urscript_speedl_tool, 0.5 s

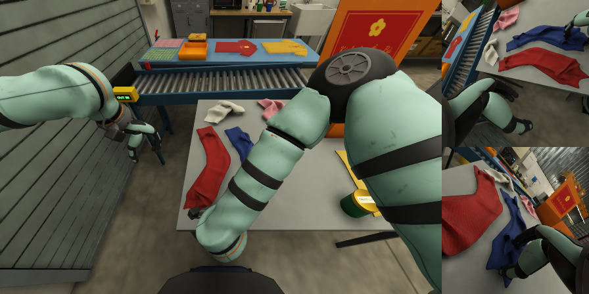R 51 457 169, 8 99 14, 48 -16 86, 47, tips 13 10 105, 18 69 105, 4 69 106. L -204 325 246, -17 94 -29, -47 -34 -81, 50, tips 13 -8 104, 17 -70 105, 3 -71 105. Base. Head 0 36. Camera 475, 0 77 64, 100 0 0

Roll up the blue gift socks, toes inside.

speedl(in_tool([0.000, 0.005, 0.006, 0.13, 0.00, 0.00]), a=5) # right
rq_move(106) # right
set_thumb([0.000, 0.000, 0.000]) # right
set_index([0.000, 0.000, 0.000]) # right
set_middle([0.000, 0.000, 0.000]) # right
speedl(in_tool([0.000, 0.000, 0.000, 0.00, 0.00, 0.00]), a=5) # left
rq_move(97) # left
set_thumb([0.000, 0.000, 0.000]) # left
set_index([0.000, 0.000, 0.000]) # left
set_middle([0.000, 0.000, 0.000]) # left
set_base([0.000, 0.000, 0.000])
set_head([0.00, 0.00])
